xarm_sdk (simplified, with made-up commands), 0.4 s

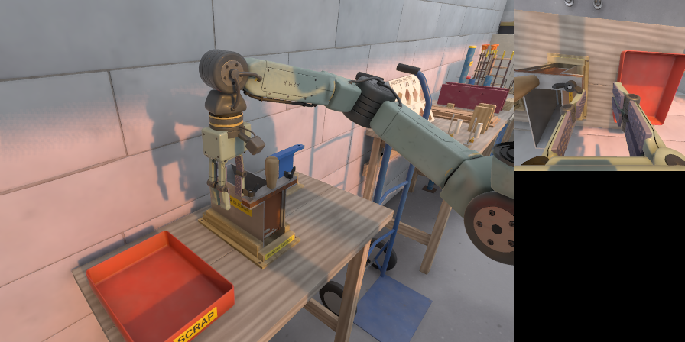R 667 212 209, 0 -1 -100, -8 100 -1, 44. Base. Camera 252 545 527, 64 -63 -45, -70 -71 0
arm.set_servo_cartesian([667.2, 212.4, 209.2, -179.6, 0.0, -175.3])
arm.set_gripper_position(309)
base.move(0.0, 0.0, 0.0)

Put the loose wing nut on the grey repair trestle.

arm.set_servo_cartesian([629.8, 192.4, 209.1, -179.8, 0.0, -175.3])
base.move(0.0, -0.2, 0.0)
